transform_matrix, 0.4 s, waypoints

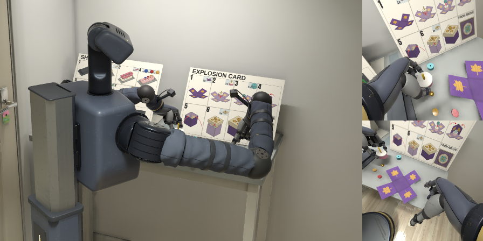R 584 -82 122, -36 22 -90, 84 50 -21, 72, tips 15 -12 123, 15 106 124, 6 44 74, -10 40 66, -21 39 60. L 576 238 63, 17 -39 -91, -92 -40 0, 27, tips 15 -17 124, 15 -74 125, 6 -45 63, -10 -42 56, -22 -41 52. Base. Camera -809 -1343 921, 62 70 -36, 76 -65 4
right matrix: -0.407 0.838 -0.364 0.584 0.835 0.503 0.225 -0.082 0.371 -0.212 -0.904 0.122; gripper: 0.072; thumb: 0.015 -0.012 0.123; index: 0.015 0.106 0.124; middle: 0.006 0.044 0.074; ring: -0.010 0.040 0.066; little: -0.021 0.039 0.060
left matrix: 0.364 -0.916 0.170 0.576 -0.829 -0.402 -0.389 0.238 0.425 0.000 -0.905 0.063; gripper: 0.027; thumb: 0.015 -0.017 0.124; index: 0.015 -0.074 0.125; middle: 0.006 -0.045 0.063; ring: -0.010 -0.042 0.056; little: -0.022 -0.041 0.052
base: 0.000 0.000 0.000

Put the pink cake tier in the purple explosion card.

right matrix: -0.406 0.838 -0.364 0.585 0.834 0.503 0.226 -0.083 0.373 -0.212 -0.903 0.122; index: 0.016 0.106 0.124; middle: 0.007 0.044 0.075; ring: -0.010 0.041 0.067
left matrix: 0.541 -0.802 0.253 0.574 -0.725 -0.597 -0.343 0.135 0.426 0.002 -0.905 0.063; gripper: 0.012; thumb: 0.016 -0.029 0.122; index: 0.016 -0.062 0.123; ring: -0.010 -0.041 0.057; little: -0.022 -0.041 0.051
base: 0.000 0.000 0.001
